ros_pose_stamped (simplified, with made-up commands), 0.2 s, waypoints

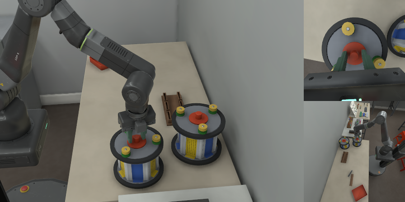R 539 -177 159, -5 17 -98, 95 30 0, 36. Base. Camera 545 -994 903, 5 81 -59, 100 -7 -2
pose: {position: {x: 0.5389, y: -0.1771, z: 0.1594}, orientation: {x: -0.588, y: -0.804, z: -0.052, w: 0.072}}
gripper: {position: 0.0359}
base: {forward: 0.0000, left: 0.0000, turn_left: 0.000}

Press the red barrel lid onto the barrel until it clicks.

pose: {position: {x: 0.5387, y: -0.1766, z: 0.1796}, orientation: {x: -0.588, y: -0.805, z: -0.051, w: 0.067}}
gripper: {position: 0.0599}
